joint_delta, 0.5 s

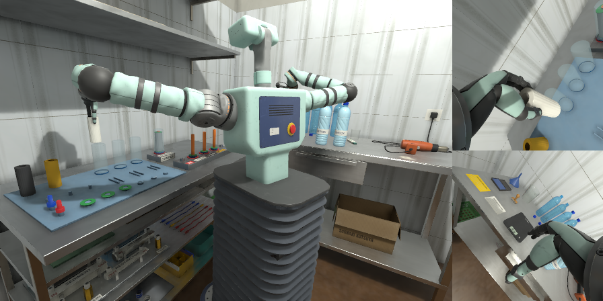R joints 110 139 -81 135 -140 119 -145, 270 -504 314, 0 -1 -100, 50 -87 1, 81, tips 13 -10 103, 18 89 104, 3 90 105. L joints 62 99 -48 89 114 -69 31, 521 497 258, 0 0 -100, -100 -2 0, 33, tips 13 -14 104, 21 -59 105, 6 -60 105. Torso joints 254. Base. Camera -540 632 393, 75 -61 -26, -62 -78 3

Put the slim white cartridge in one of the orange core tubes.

L564462514668452420697485t504472492i498514496m499514495 B500500500
